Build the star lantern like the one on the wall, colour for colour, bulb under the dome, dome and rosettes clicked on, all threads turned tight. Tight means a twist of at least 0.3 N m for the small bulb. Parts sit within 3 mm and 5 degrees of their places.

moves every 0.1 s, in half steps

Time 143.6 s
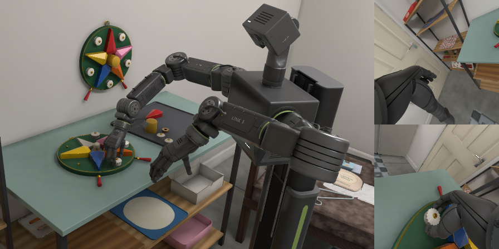C526 R455694567501600500461500408037t513513604i521564605m505563606r492536547l481535543e506621642 L506638467500600500595500530081t513510603i518411604m503410605r489410602l476412586e576585414

R518440518t500496500m500506500r500498505l500499502
R538430540i499502500m500503500r500499504l501499505
R565440571
R585458593r500500502l500500502
R599480609l500500501
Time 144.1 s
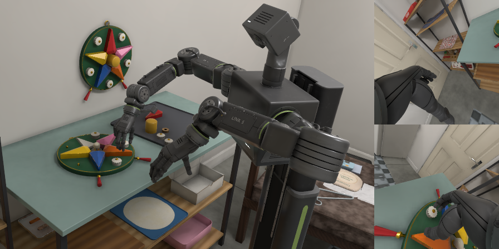C526 R464681578500600500460500408047t513509604i520569605m505569605r492534552l482533548e520617652 L506638467500600500595500530081t513510603i518411604m503410605r489410602l476412586e576585414

R605492614r500500502l500499502
R604498616
R605500614500500500500r500500502l500500501e654480530
R604502616r500500502l500500501e657486517
R603506611e651490502
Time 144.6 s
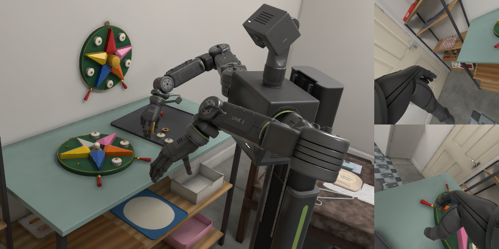C526 R487681603499600500460500408047t513509604i520569605m505569605r492534555l482533550e554612662 L506638467500600500595500530081t513510603i518411604m503410605r489410602l476412586e576585414

R594520602e629494494
R581532587
R554542558
R529546531
R511534511
